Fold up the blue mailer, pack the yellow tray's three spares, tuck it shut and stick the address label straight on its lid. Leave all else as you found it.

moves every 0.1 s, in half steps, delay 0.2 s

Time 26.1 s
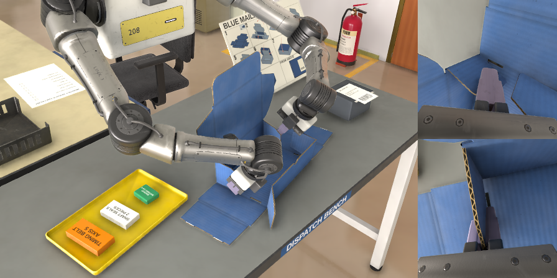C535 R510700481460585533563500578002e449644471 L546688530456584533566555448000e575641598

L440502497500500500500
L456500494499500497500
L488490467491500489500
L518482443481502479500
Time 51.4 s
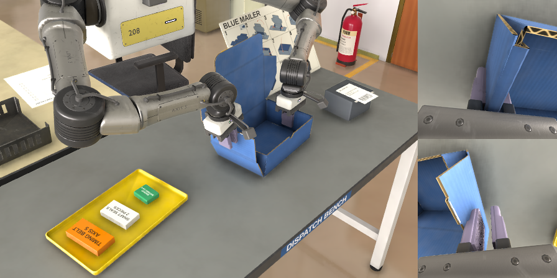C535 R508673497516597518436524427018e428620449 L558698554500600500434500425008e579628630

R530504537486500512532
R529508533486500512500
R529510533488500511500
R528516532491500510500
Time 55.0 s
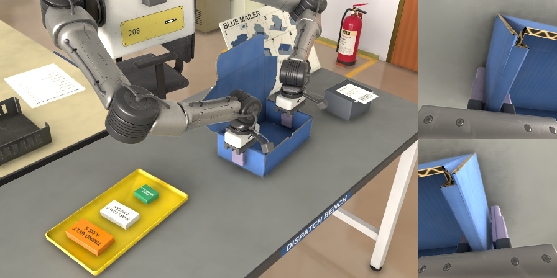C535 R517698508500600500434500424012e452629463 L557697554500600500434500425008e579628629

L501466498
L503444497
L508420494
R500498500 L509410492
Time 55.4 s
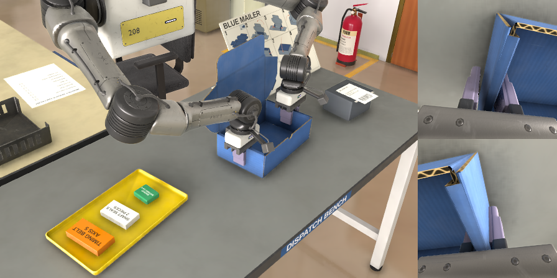C535 R517698507500600500435500424009e452629463 L557693553500600500434500425022e580626629

R498490499 L504430493
R492480498500502500500 L498460493
R480480489500504500500 L487480483500504500500
R466486481500506500500 L476488471500508500500
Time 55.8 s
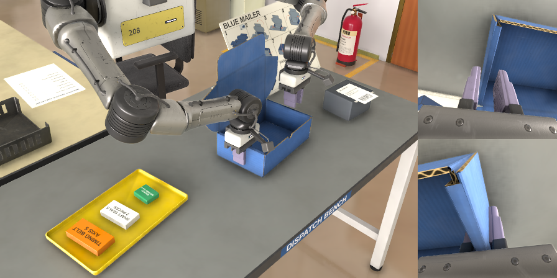C535 R517696507500600500434500424009e452628463 L559676552500600500434500425022e582620630

R452492472503510499500 L465494459500510500500
R441496468503512499500 L457498450500510500500
R434500464500512500500 L451500442500512500500
R428500462499514502500 L448502439500514500500
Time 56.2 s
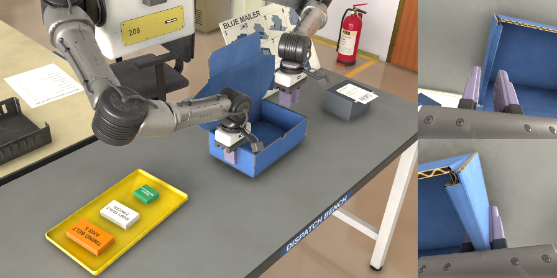C535 R509694503500600500430500429009e445627458 L553674546500600500430500429022e582622624

R428500462500514500500 L448502439500514500500
R432502463502514501500 L450502440500514500500
R441508468502512501500 L456508448500512500500
R452514474500510500500 L464514457500510500500
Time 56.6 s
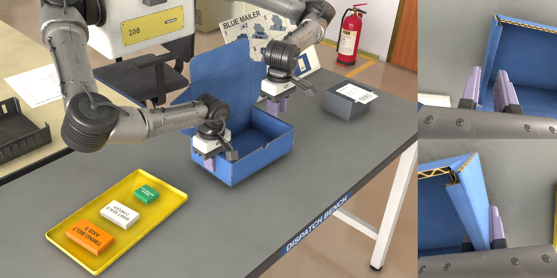C535 R494694495500600500424500435009e431626452 L542674533500600500423500436022e581629607

R466518483500506500500 L474518471500508500500
R478518491500504500514 L483518480
R491510495 L494512492
hold
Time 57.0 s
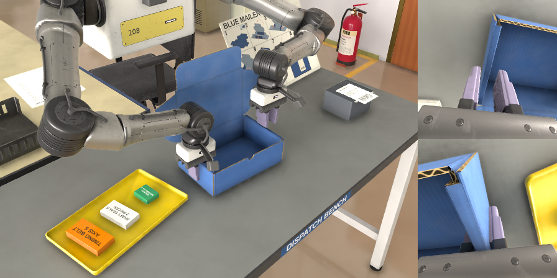C535 R485697490499600500420499441009e419626449 L535677525500600500419500441022e579634595

R500498500
R500498500 L500500500
hold
hold
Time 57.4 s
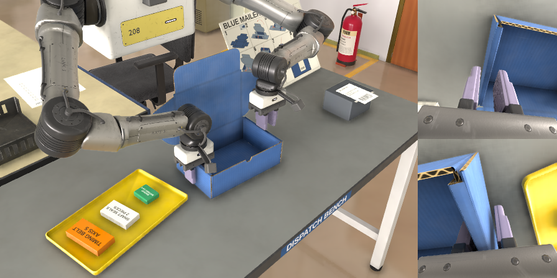C535 R484697490500600500419500441023e418626448 L535678524500600500419500441022e578635594

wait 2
R500496500e503490499 L500496500e503490499
R500486500e503480499 L500486500e503480499
R500472500e501470498 L500472500e503468499
R500460500e498462499 L500460500e501460498
R500448500e499452497 L500448500e501454498
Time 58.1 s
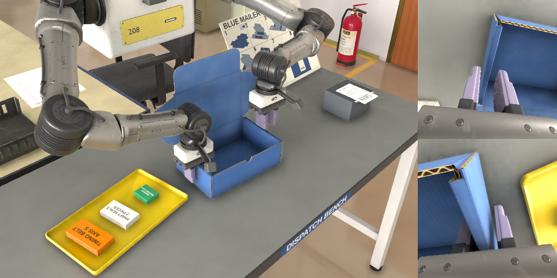C535 R484696490500600500419500441023e418624448 L535677524500600500419500441022e578633593

R502446501e499450497 L501446498e501452498
R502452501e500454500 L500452500e500454500
R500456500e500454500 L500456500e500454500
R500454500e498452499 L500454500e500454500
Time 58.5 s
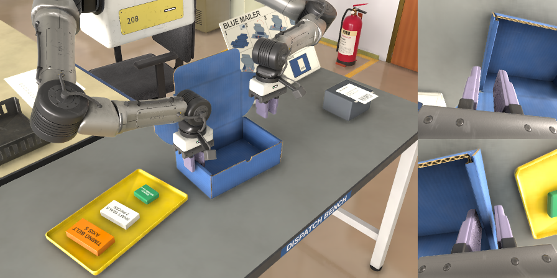C535 R484686490500600500419500441023e418615448 L535666524500600500419500441022e579624593

R500452500e498452499 L500454500e500454500
R501454498e498454499 L500454500e500454500
R500456500e498454499 L500456500e500456500
R500458500e500456500 L500456500e500456500
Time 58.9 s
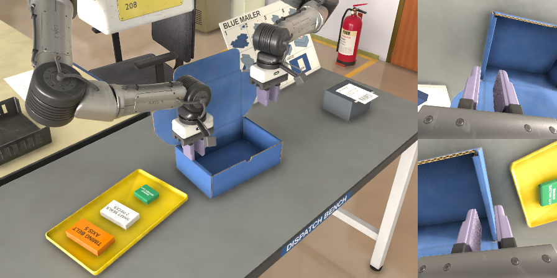C535 R484676490500600500419500441023e418605448 L535657524500600500419500441022e578614593

R500460500e500456500 L500460500e500458500
R500470500e499462502 L500470500e499462502
R500482500e499476502 L500484500e497476501
hold
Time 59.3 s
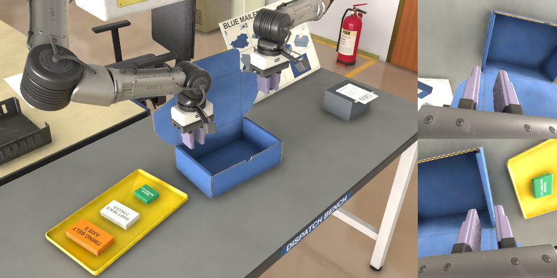C535 R484668490500600500419500441023e418596448 L535648524500600500419500441022e578604593

hold
L500498500
hold
R500500500500500500535 L500498500500500500508
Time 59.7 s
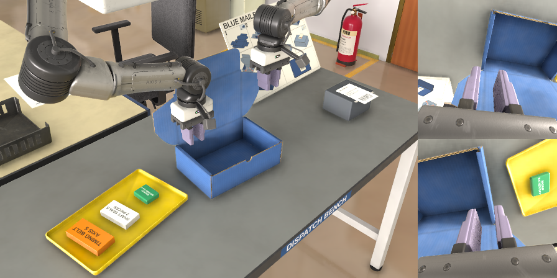C535 R484665490500600500419500441023e418593448 L535646524500600500419500441022e578601593

R479516481500498500500 L501498509500484500500
R446542451500492500500 L502498520500458500500
R418562434502488501500 L502500528502440501500
R410570435503486499500 L500502532502434501500
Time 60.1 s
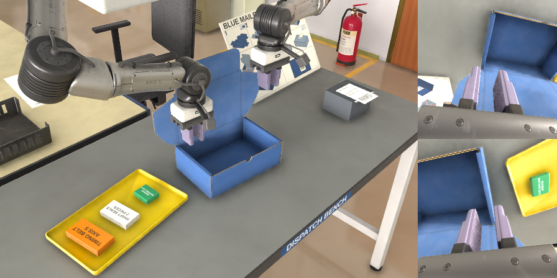C535 R483666488500600500420500441023e417593448 L535645525500600500422500438022e578602594

R410572448501484498500 L504500533500434500500
R408576460498482499500 L504500533501434498500
R428560477500486500500 L503498530503434499500
R463528490500494500500 L503500530502432501500
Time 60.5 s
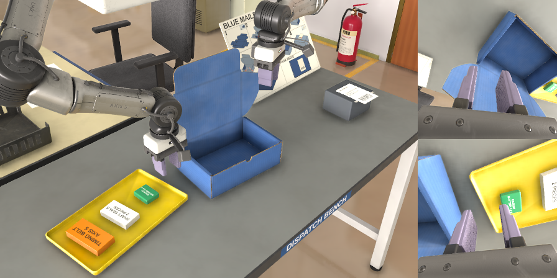C535 R467678477500600501425501434036e399595447 L535645530500600501452500412030e578604601

L505500531500432500500
R504498501 L507498532500434500500
L503500530502436501500
L501500530502434501500
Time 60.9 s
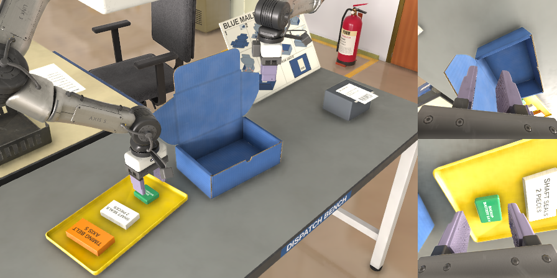C535 R456688472500600500430501428058e392596449 L536645537500600501505501400030e577605608

L496500532501442498500
L489500534501456498500
L469500543500472500500
L448498550502486501500
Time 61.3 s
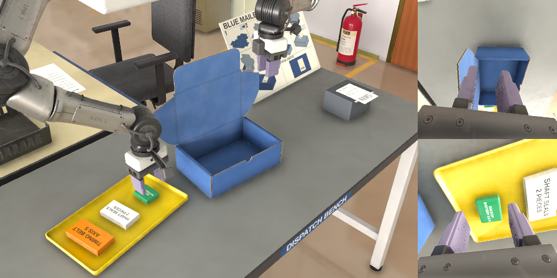C535 R456688472500600500430500428058e392596449 L537645543499600501545502410030e576606615

L450500543
L474500521
L496500505500500500500
hold
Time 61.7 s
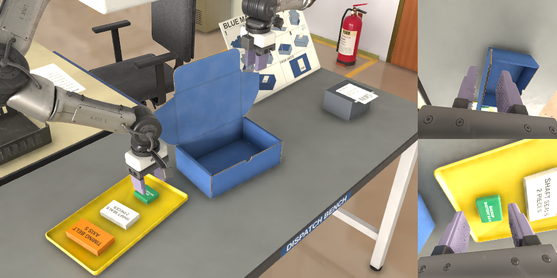C535 R456688472500600500430500428058e392596449 L528645553499600502560502420030e575608619

L500500500
R491512508
R481530519
R477542524
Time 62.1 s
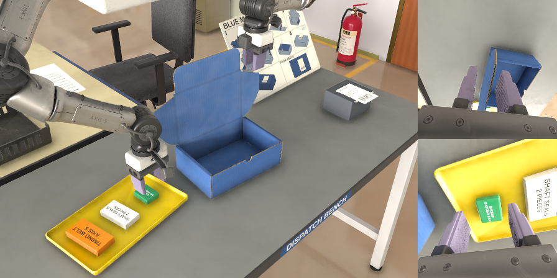C535 R456688472500600500430500428058e392596449 L527645554499600502560502420030e575608620

R483542520
R493538510
R497540503
R500530500
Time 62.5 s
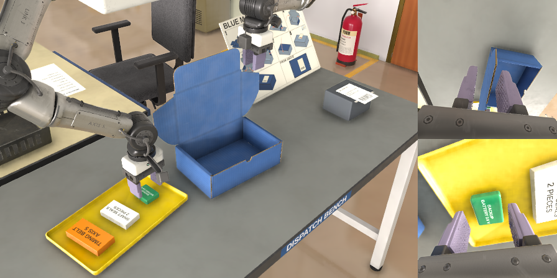C535 R452695476500600500430500428058e391600451 L527645554499600502560502420030e575608620

R498514499
R501502498
R500500500500500500497
hold
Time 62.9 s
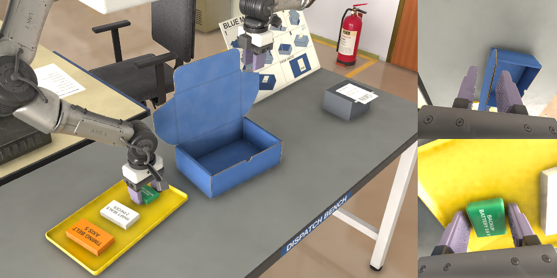C535 R452701477500600500430500428058e392604452 L527645554499600502560502420030e575608620

hold
R500500500500500500497
hold
R500500500500500500497
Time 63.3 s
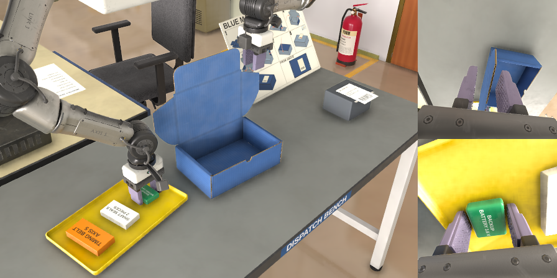C535 R451701477500600500430500428055e393604452 L527645554499600502560502420030e575608620

hold
R501498498500500500497
hold
R500500500500500500497
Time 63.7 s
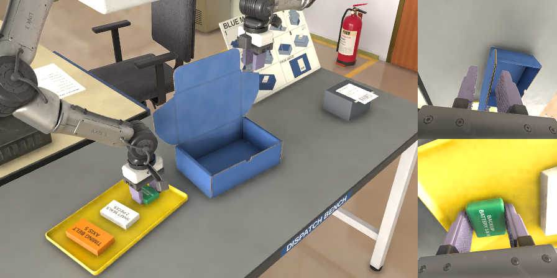C535 R451701477500600500430500428048e393604452 L527645554499600502560502420030e575608620

hold
hold
R500500500500500500496
R500500500500500500509
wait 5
R500474500
R502446501
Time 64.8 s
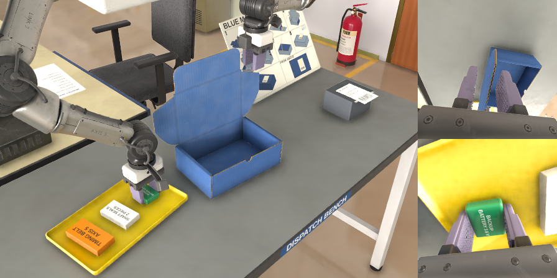C535 R452701477500600500430500428045e392604452 L527645554499600502560502420030e575608620

R509432499
R521436499500502500500e506464483
R544438500500506500500
R565440502500508500500
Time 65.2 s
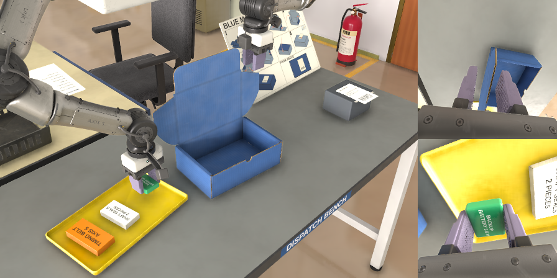C535 R453690477500600500430501429045e390599450 L527645554499600502560502420030e575608620

R572450511500508500500
R573462521500510500500
R570476537502510501500
R570486550500508500500
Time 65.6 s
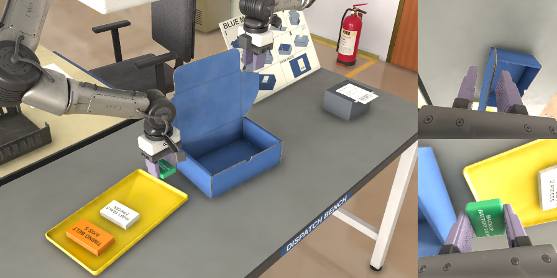C535 R464680477501600500427500432045e398595447 L527645554499600502560502420030e575609619

R572496563500508500500
R575502573500510500500
R575504579500510500500
R571502573501508498500
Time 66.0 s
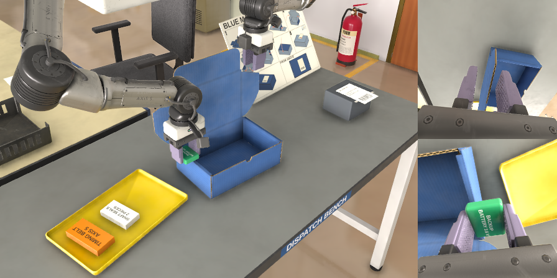C535 R481676489500600500422500438045e413598450 L527645554499600502560502420030e575609619

R544502546
R516500516500502500500
hold
hold
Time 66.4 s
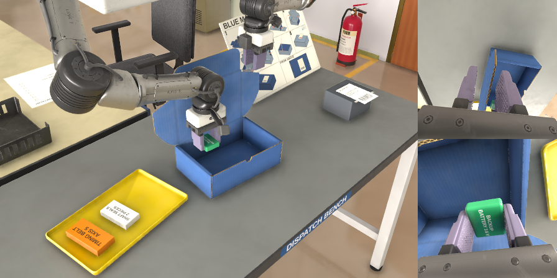C535 R493677501501600501419501441045e429604456 L528645554499600502560502420030e575609619

R500534500
R500570500
R497588501
R499582502
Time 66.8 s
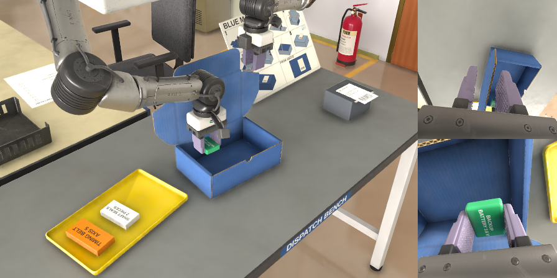C535 R493679501500600500419501442045e429605457 L527645554499600502560502420030e575608620

R500562500
R500540500
R501528498
R498526499500500500510
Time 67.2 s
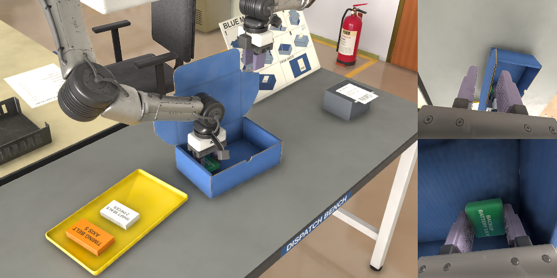C535 R493697501500600501419500442045e430614462 L527645554499600502560502420030e575609619

R500516500500500500509
hold
hold
hold
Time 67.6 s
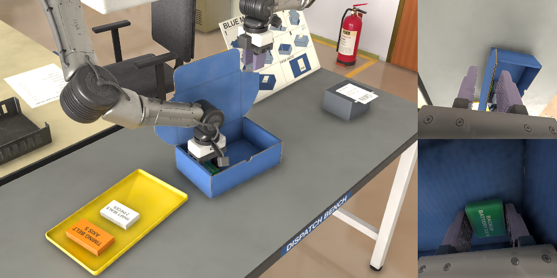C535 R492701501500600500419500442054e430616464 L527645554499600502560502420030e575609619

hold
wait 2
R500478500
R500456500e500474481
R501440498e500466475
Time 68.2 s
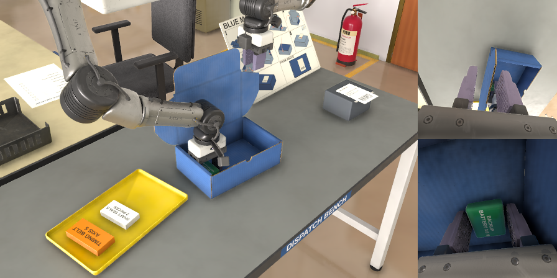C535 R492701501500600500419500442054e430616464 L527645554499600502560502420030e575609619

R501432498
R500422500
R494422494500500500509
R462446461500494500500
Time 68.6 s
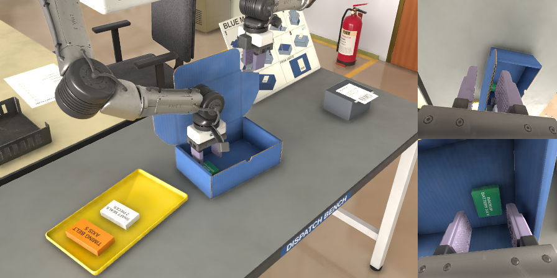C535 R493690501500600500419501442054e430610460 L527645554499600502560502420030e575609619

R425474425500488500500
R404490406499486502500
R402492405499486502500
R405500409500484500500
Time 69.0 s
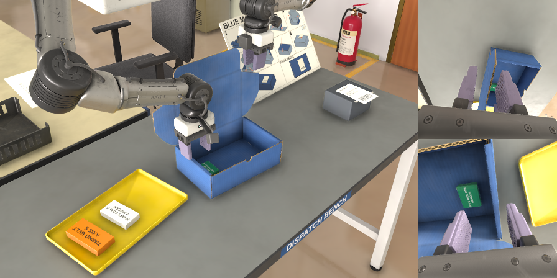C535 R485678493501600500421501438054e421602452 L528645554499600502560502420030e575609620

R403514410502484501500
R402528414500482500500
R402538418500480500500
R402542420500480500500e425478505
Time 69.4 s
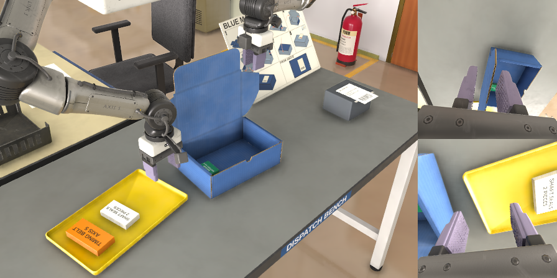C535 R462679472500600501430501429063e398593447 L527645554499600502560502420030e575609620

R409540424500482500500e439478506
R442524452500488500500
hold
R502500501
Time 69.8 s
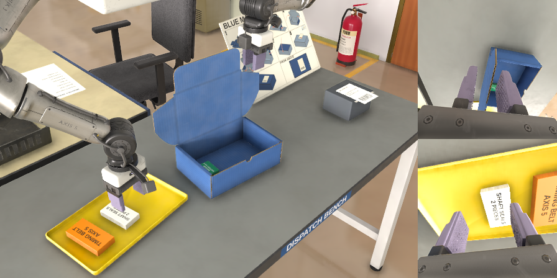C535 R442687455500600501440501420063e381588448 L527645554499600502560502420030e575608620

R502500501
R497502501
R486520510
R475538519
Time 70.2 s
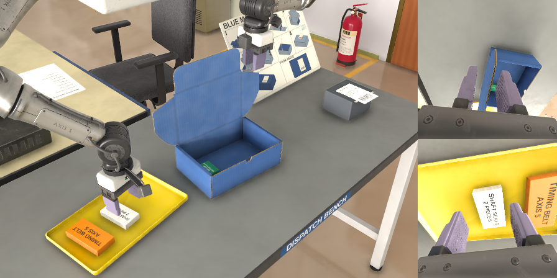C535 R442687455500600501441501419063e380588448 L527645554499600502560502420030e575609620

R473544519
R482542511
R494540504
R499538502
